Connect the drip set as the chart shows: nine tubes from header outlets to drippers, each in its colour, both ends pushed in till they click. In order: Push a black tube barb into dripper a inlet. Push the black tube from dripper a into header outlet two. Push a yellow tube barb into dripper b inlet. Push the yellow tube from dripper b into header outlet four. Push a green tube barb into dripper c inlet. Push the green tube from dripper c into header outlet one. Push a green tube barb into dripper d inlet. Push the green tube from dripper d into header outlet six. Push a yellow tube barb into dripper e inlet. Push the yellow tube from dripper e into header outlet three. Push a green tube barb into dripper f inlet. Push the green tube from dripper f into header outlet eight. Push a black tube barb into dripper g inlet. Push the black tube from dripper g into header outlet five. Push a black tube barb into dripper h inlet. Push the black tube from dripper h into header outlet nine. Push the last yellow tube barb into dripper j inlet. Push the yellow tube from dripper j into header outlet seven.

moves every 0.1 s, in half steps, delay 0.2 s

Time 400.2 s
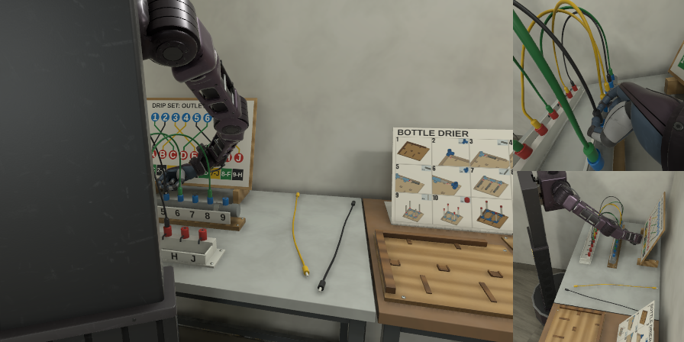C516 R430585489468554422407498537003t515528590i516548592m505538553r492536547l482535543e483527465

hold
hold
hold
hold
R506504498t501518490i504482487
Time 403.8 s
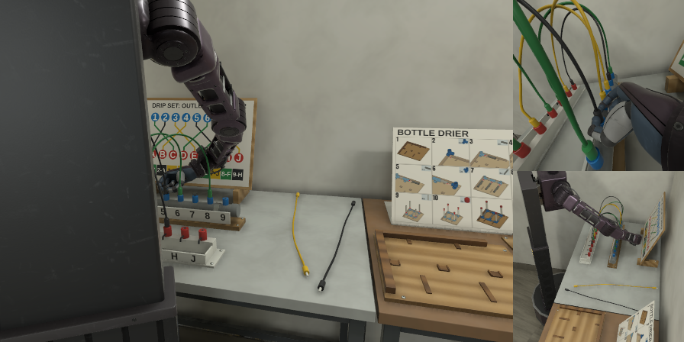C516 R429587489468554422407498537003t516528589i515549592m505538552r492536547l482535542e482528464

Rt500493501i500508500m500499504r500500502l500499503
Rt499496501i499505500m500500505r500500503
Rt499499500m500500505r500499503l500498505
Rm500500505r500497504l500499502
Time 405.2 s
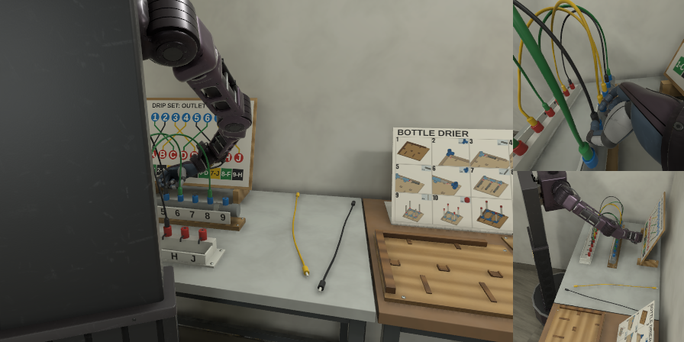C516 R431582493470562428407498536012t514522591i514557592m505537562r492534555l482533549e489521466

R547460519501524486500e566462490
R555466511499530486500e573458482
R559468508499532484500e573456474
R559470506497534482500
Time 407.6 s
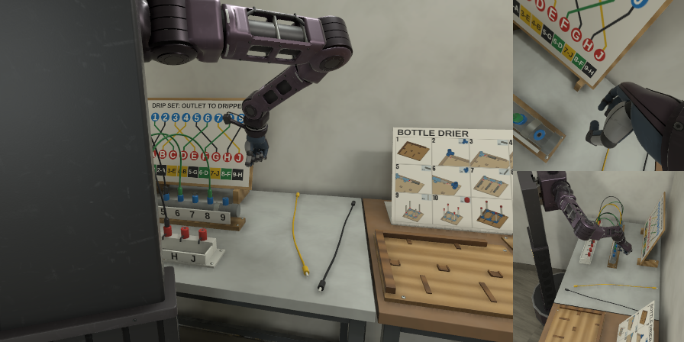C516 R498569489489598486526516595012t515522591i514557592m505537562r492534555l482533550e537488429

R543510479507526476500
R527506486505516486500
R508502494502506494500
hold
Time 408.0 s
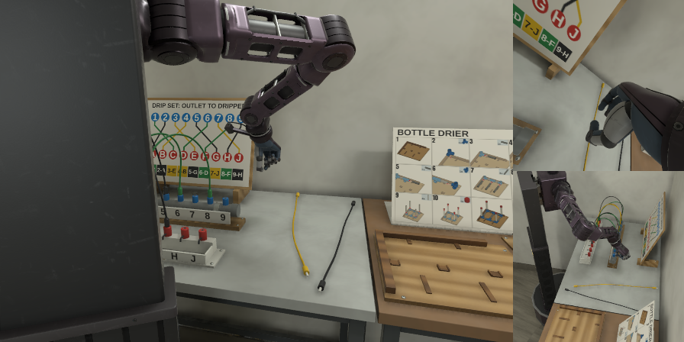C516 R507571485503600492544506590012t515522591i514557592m505537562r492534555l482533550e537488428

R498498500
hold
B500501499
R498500500 B501505490
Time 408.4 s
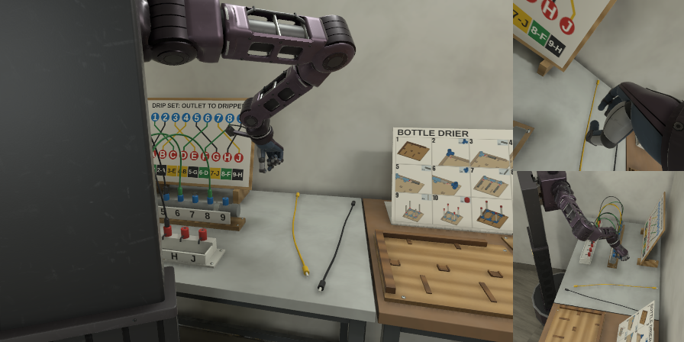C516 R508571485503600492544506590012t515522591i514557592m505537562r492534555l482533550e537488428

B504513473
B508522454
B510529442
B510531438
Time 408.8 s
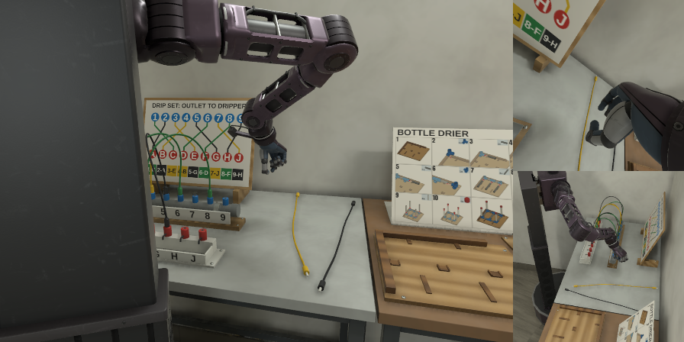C516 R511571478503600491552506585012t515522591i514557592m505537562r492534555l482533550e535488421

B509529441
B508524451
B505515468
hold
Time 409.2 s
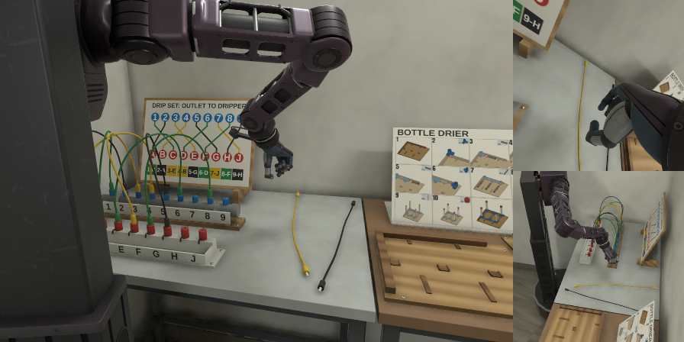C516 R514571466502600491564506577012t515522591i514557592m505537562r492534555l482533550e529488404

hold
hold
hold
hold
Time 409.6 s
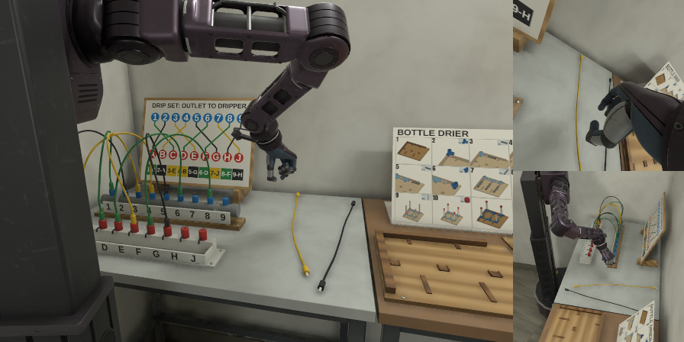C516 R515572464501600491566506575012t515522591i514557592m505537562r492534555l482533550e528488401

hold
hold
hold
hold
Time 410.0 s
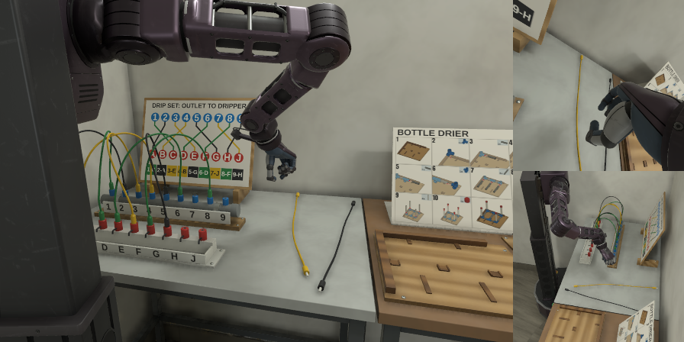C516 R514571464501600491566506575012t515522591i514557592m505537562r492534555l482533550e528488401

hold
R504506472496516500500
R513512443494530500500
R518516429492538500500
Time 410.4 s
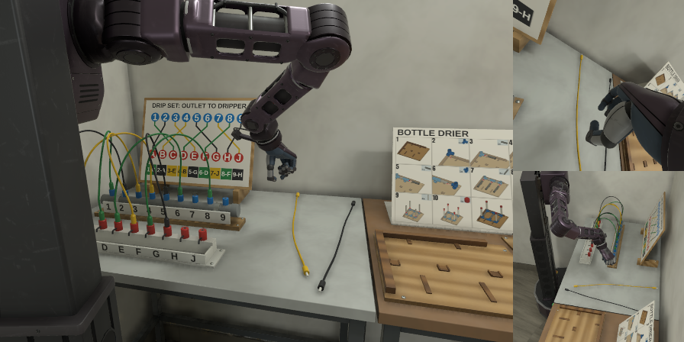C516 R515572462501600490568507573012t515522591i514557592m505537562r492534555l482533550e528488401

R518516429492538500500
R518516429492538500500
R516516431492538502500
R516514431492538502500
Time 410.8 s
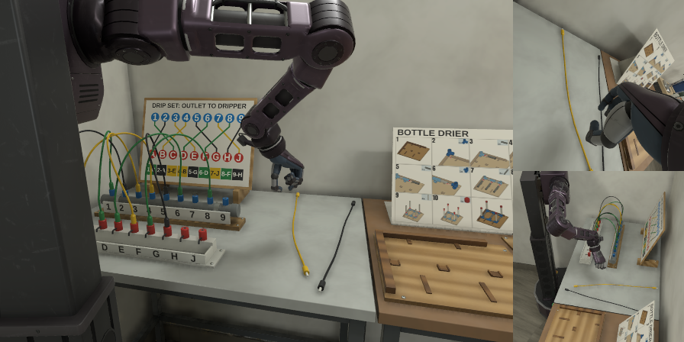C516 R519576445496599485587511548012t515522591i514557592m505537562r492534555l482533550e528487396

R516516431490538501500
R516516431490538501500
R518516431492538500500
R518516431492538500500
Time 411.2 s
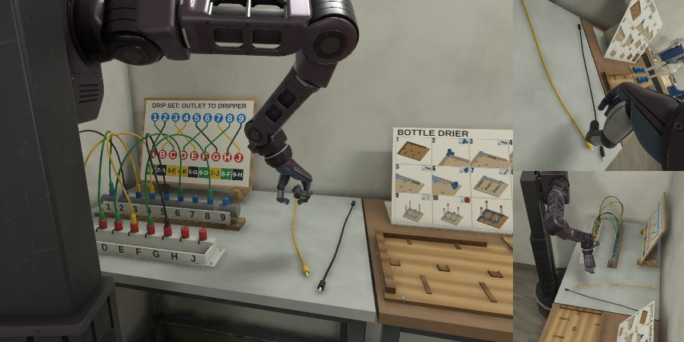C516 R523579430490598481597514522012t515522591i514557592m505537562r492534555l482533550e528485393

R518514431492538500500
R518514429490538501500
R516516431490538501500
R518516431492538500500e499500482
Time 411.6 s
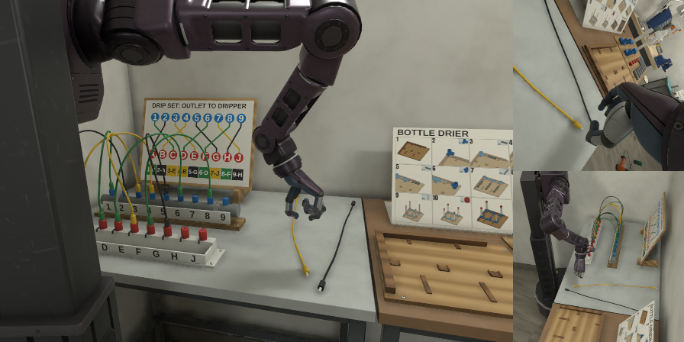C516 R527582418485597479599515497012t515522591i514557592m505537562r492534555l482533550e528483389

R518516433492536500500
R515520443488532501500
R513528451480526499500
R510538469472518498500
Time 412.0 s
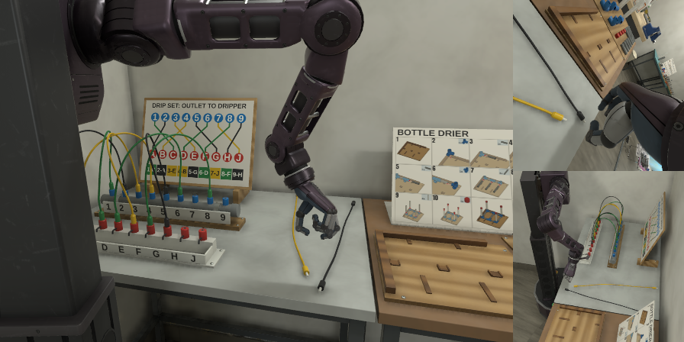C516 R531587402478595477594514468012t515522591i514557592m505537562r492534555l482533550e528483387

R507544484468510496500
R504540494464506496500
R502534496464504496500
R500524498476500497500
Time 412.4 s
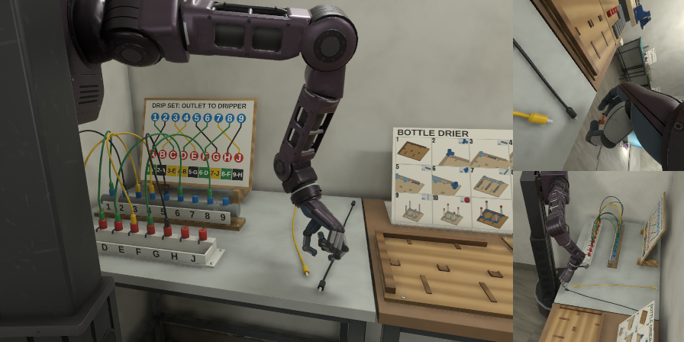C516 R532595398477587457591503459012t515522591i514557592m505537562r492534555l482533550e528492400

R500516498
R498510498498500500500
R498506500
R498504502
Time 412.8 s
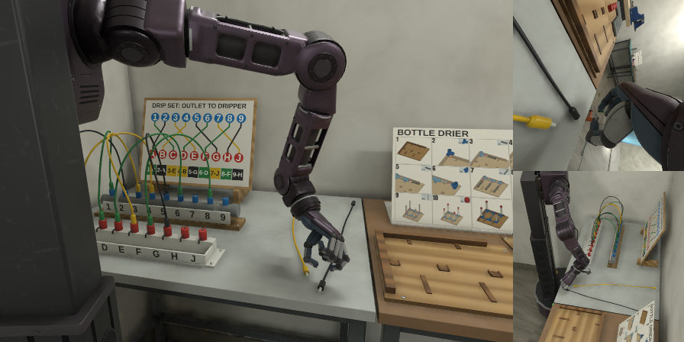C516 R532598397478584450591500459012t515522591i514557592m505537562r492534555l482533550e527497407

hold
hold
hold
hold
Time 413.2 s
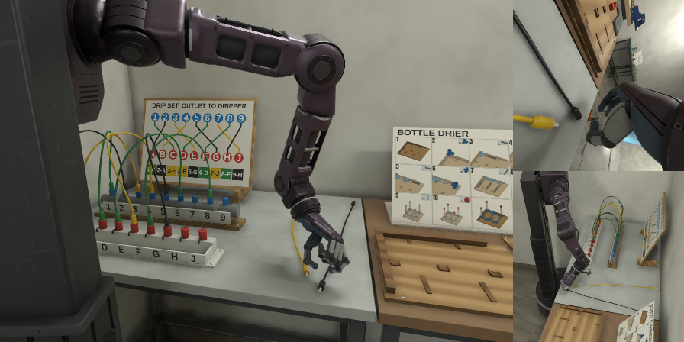C516 R533599397478584450591500459012t515522591i514557592m505537562r492534555l482533550e526498407

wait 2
R498526504500494500500
R498550508502488500500
R498550508
R498532504500496500500
R498518502
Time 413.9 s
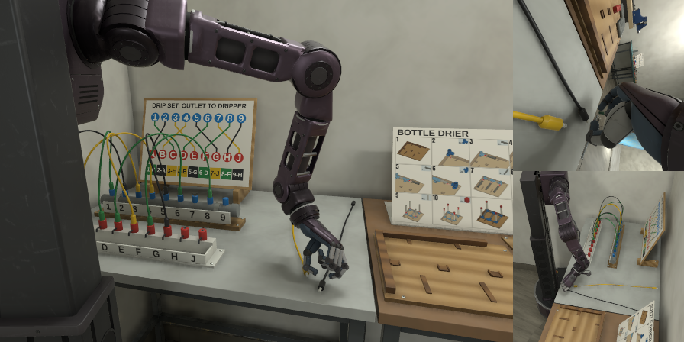C516 R533606398480584450593500464012t515522591i514557592m505537562r492534555l482533550e524504412

R498510500e496512498
hold
hold
hold
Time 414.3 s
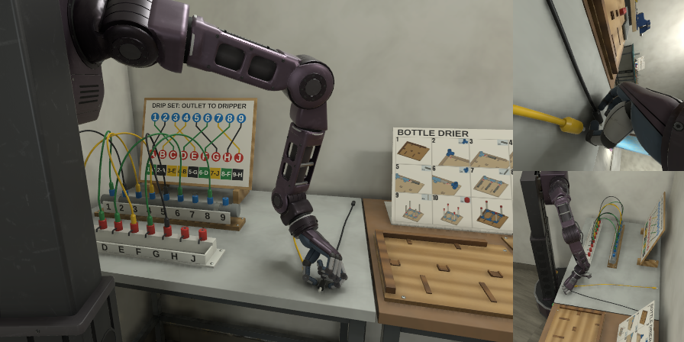C516 R533609399480584449593500464012t514522591i514556592m505537562r492534555l482533550e523506413

Rt500505500i501495500
hold
Ri501495500
Ri500495500
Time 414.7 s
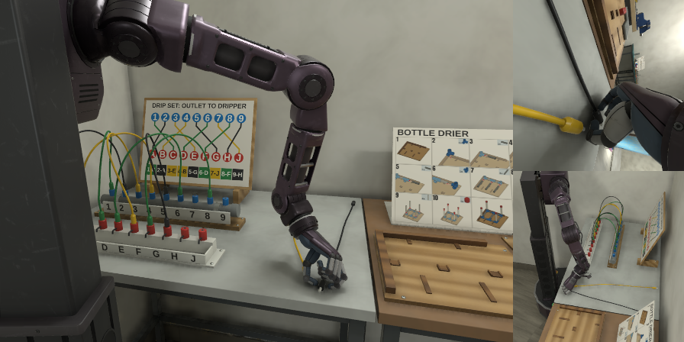C516 R533609398481584450593500464006t514526591i515553592m505537562r492534555l482533550e523506412

Rt500501500i500495500
Rt500502500i500495500
Rt500500499i500498499
Rt501506496i501494496m500500498r500501498l500500498
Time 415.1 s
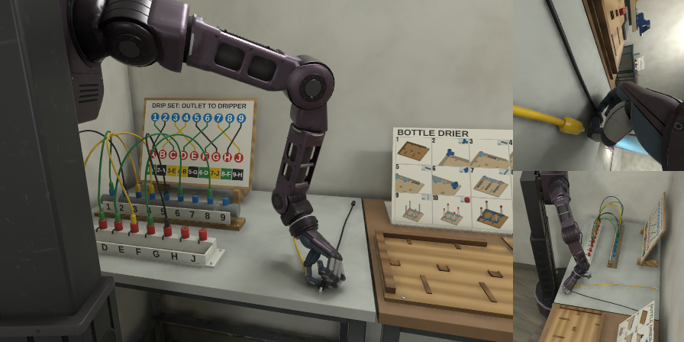C516 R533609398481584450593500464004t514527591i515550592m505537562r492534555l482533550e523506412

Rt501511494i502489493m500500497r500500497
Rt501507496i501493496l501500498
Rt501503499i501496498m500500497r500500498l501500498
Rr500500498
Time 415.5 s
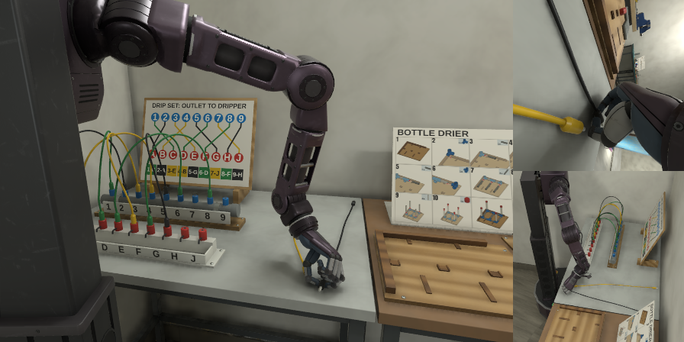C516 R533609399480584450593500464003t515528589i515549591m506537560r492534553l482533548e523506413

Rm500500497r500500498l500500498
Rt500505498i501494498r500500498l500500498
hold
R498496502m500500498r500500498l500500498
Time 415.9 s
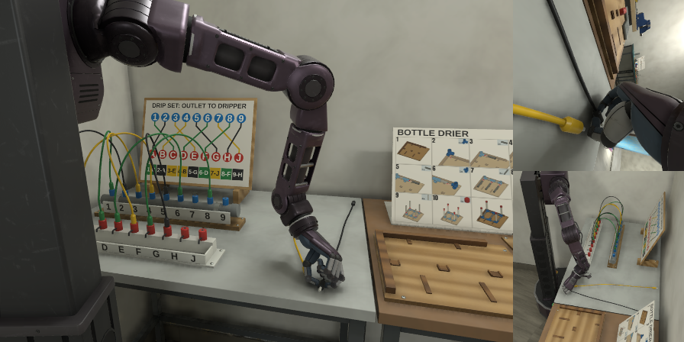C516 R533609398480584450593500464003t515527590i516548591m506537556r492534550l482533545e523506413

R496480502504500500500
R494462500508500500500
R490444501516498501500t501506498m500500498r500501499l500501499
R484434503526498504500i501494497m500501498
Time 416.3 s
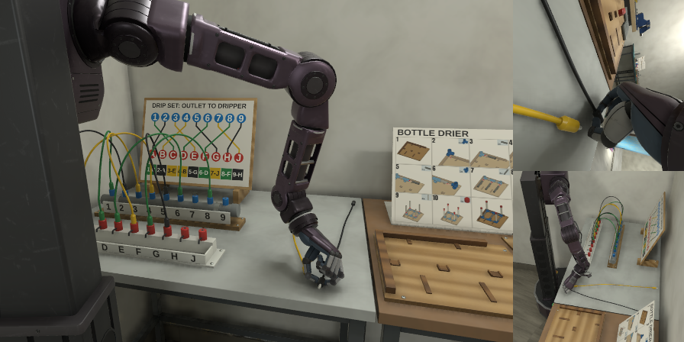C516 R532604399481586453593502464003t515527590i516548592m506537555r492534549l482533544e525502410

R480426507534498506500t501508497i501492496
R478426507537496508500t501509496i502491495r499501499l500501499
R477434509537494510500t501510495i502490494
R475444512537494512500t501512494i502489493
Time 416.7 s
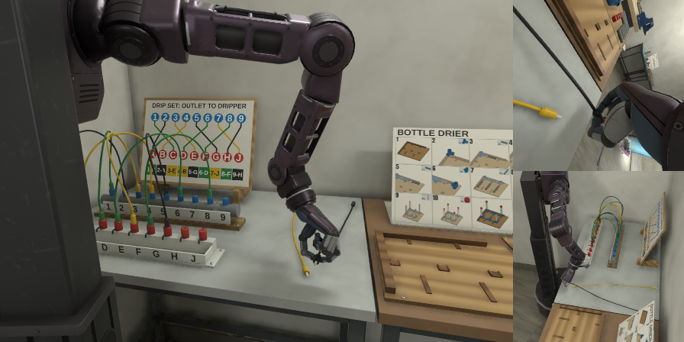C516 R529591401478593471594512468003t515528590i516548592m506538553r492535548l482534543e528486394

R473458516535492516500t502513494i502488492r500501500
R473470516533488518500
R473476518531486520500e485470447
R471476518531486520500e483474451
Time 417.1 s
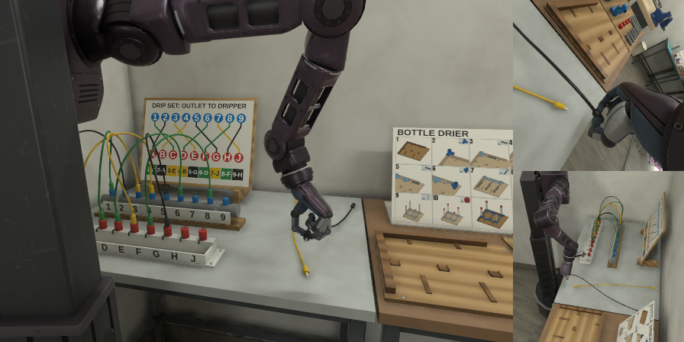C516 R524582404470595493594529479002t515528590i515548591m506538553r491536547l482535543e527475381

R471476520531486520500
R471478518531486522500
R471478520531486522500
R471478520531486520500
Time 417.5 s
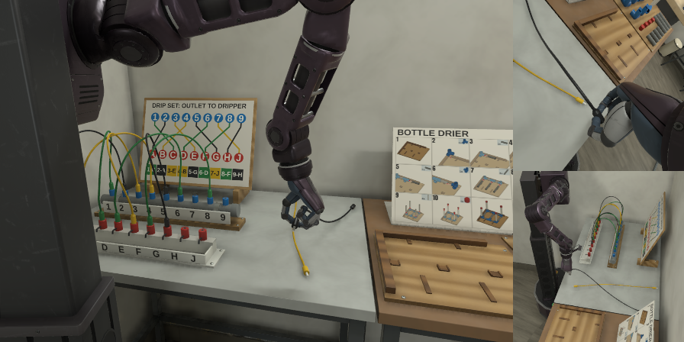C516 R518577408456589510589545497002t515528590i515548591m506538553r491536547l482535543e523469372

R471480520533486520500t500510495i502490494
R473480520533486520500t501511495i503488493
R473480520531486520500t501512494
R471480520531486520500t501510496i502490494
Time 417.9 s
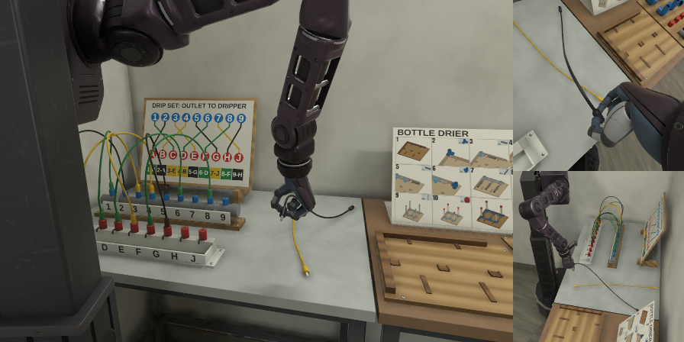C516 R512572413442577524581556518002t515528590i515548591m506538553r491536547l482535543e520467366

R471480522531486520500t501509496r500501499
R471480522531486520500t500504498i501494497
R471480522531486520500
R471482522531486520500t500505498
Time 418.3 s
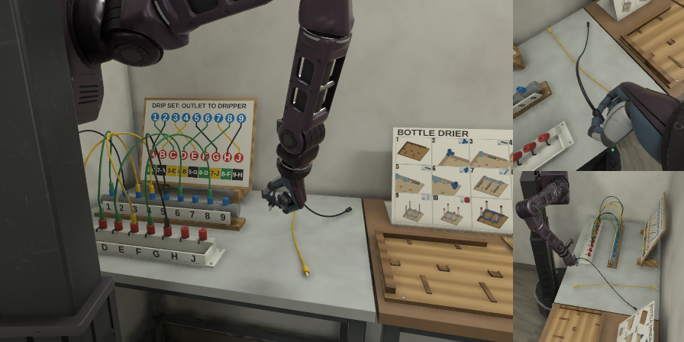C516 R505567418427559534568561541003t515527590i515548591m506538553r492537547l482535542e519468363

R467484522529484518500
R465490522529482516500
R459496525529476510500
R455504525526472506500
